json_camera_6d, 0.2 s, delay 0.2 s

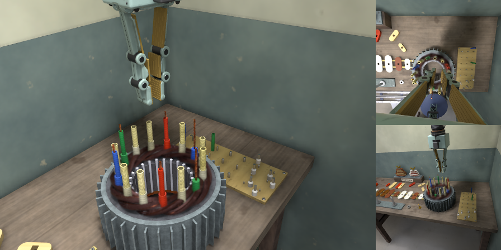R -72 -69 633, 0 86 51, 70 -37 61, 19. Camera 565, -1 -85 -52
{"arm": {"position": [-0.072, -0.069, 0.633], "rotation": [-0.711, -0.360, 0.604, 0.704, -0.368, 0.608], "gripper": 0.019}}

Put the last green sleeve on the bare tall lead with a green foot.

{"arm": {"position": [-0.014, -0.090, 0.712], "rotation": [-0.675, -0.376, 0.635, 0.737, -0.357, 0.573], "gripper": 0.019}}
